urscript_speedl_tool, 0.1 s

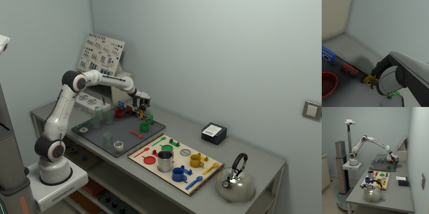R -155 1049 1855, -1 100 0, 68 1 73, 3, tips 21 54 176, 34 77 178, 9 79 178, -14 57 90, -30 56 81. Base. Camera 1113, 0 48 88, 100 1 0

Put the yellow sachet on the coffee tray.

speedl(in_tool([-0.006, -0.010, -0.105, 0.00, 0.00, 0.00]), a=5)
rq_move(255)
set_thumb([0.000, 0.000, 0.000])
set_index([0.000, 0.000, 0.000])
set_middle([0.000, 0.000, 0.000])
set_ring([0.001, -0.001, -0.016])
set_little([0.001, 0.000, -0.017])
set_base([0.000, 0.000, 0.00])
